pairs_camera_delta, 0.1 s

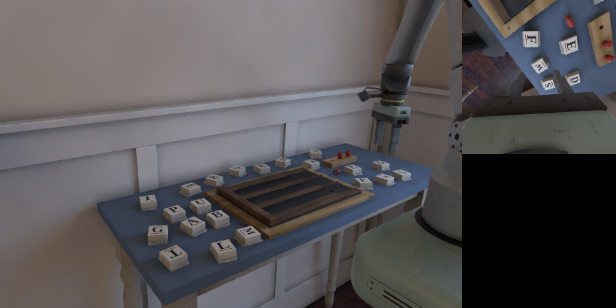R 460 -28 1024, -1 95 31, -17 -30 94, 60. Base. Camera 1212, 1 -95 -31

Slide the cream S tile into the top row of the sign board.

position x=+46 y=+19 z=+33 rotation rx=+0.5 ry=-7.5 rz=-2.7 grip=-4 | base forward=+0 left=+0 turn_left=+0.0
